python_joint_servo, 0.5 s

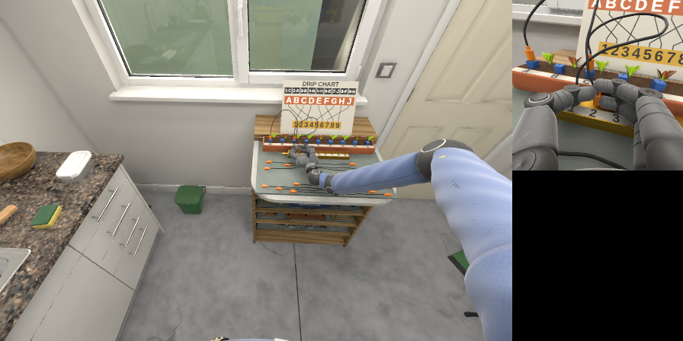R joints 72 28 -134 67 42 -37 -172, 1073 -226 903, 97 16 -16, 16 -99 3, 0, tips 0 -14 160, 15 3 159, -15 13 161. Torso joints 896. Base. Camera 140 -5 1711, 68 2 -73, 2 -100 0
arm.servo_j([1.249, 0.495, -2.335, 1.176, 0.730, -0.643, -3.011])
arm.gripper.move(0.000)
arm.move_thumb(0.000, -0.014, 0.160)
arm.move_index(0.015, 0.003, 0.159)
arm.move_middle(-0.015, 0.013, 0.161)
torso.move(0.896)
base.move(0.000, 0.000, 0.000)

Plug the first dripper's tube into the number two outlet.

arm.servo_j([1.256, 0.495, -2.363, 1.226, 0.764, -0.722, -3.032])
arm.move_thumb(0.000, 0.007, 0.145)
arm.move_index(0.015, -0.012, 0.150)
arm.move_middle(-0.015, -0.006, 0.150)
torso.move(0.897)
